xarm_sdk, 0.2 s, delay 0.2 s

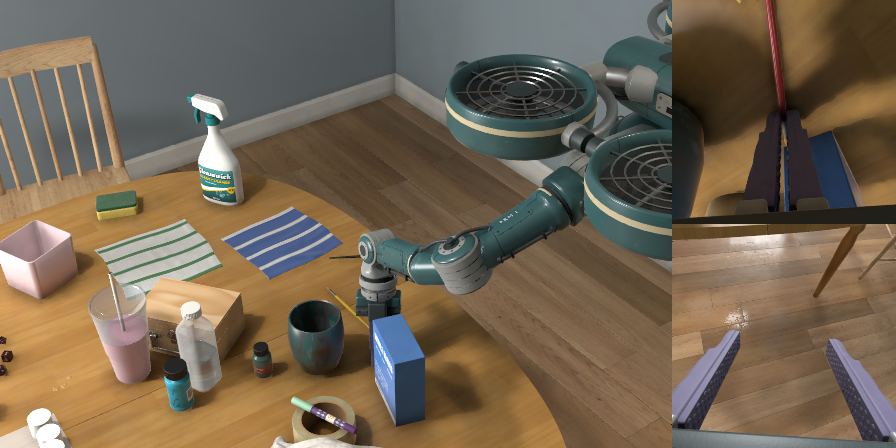R 308 -75 142, 34 63 -70, 92 -36 12, 80. L 219 482 14, -20 16 -97, -61 -79 0, 5. Camera -913 1193 1255, 72 -40 -57, -52 -85 -5
right.set_servo_cartesian([307.8, -74.5, 141.7, 170.5, -44.7, 75.2])
right.set_gripper_position(850)
left.set_servo_cartesian([219.2, 482.0, 13.8, -179.9, 14.7, -37.6])
left.set_gripper_position(53)

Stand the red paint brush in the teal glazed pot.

right.set_servo_cartesian([307.7, -74.7, 141.8, 170.4, -44.6, 75.2])
left.set_servo_cartesian([224.2, 484.6, 65.5, -178.0, 16.9, -39.1])
left.set_gripper_position(0)
